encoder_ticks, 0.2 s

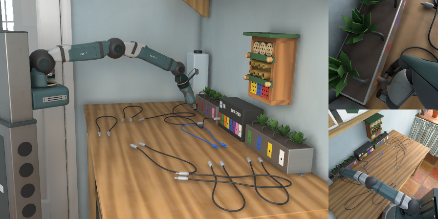R joints 18 74 40 42 123, 823 -226 34, 74 29 -60, -36 -58 -73, 0, tips 16 38 104, 18 59 108, 7 45 62. Torso joints 649. Base. Camera -734 -1617 479, 67 71 -22, 73 -69 2
2252,2892,2503,2531,3451,0,16,38,104,18,59,108,7,45,62,649,0,0,2048

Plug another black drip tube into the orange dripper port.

2252,2882,2522,2518,3447,0,21,60,89,24,35,90,7,46,61,649,0,0,2048
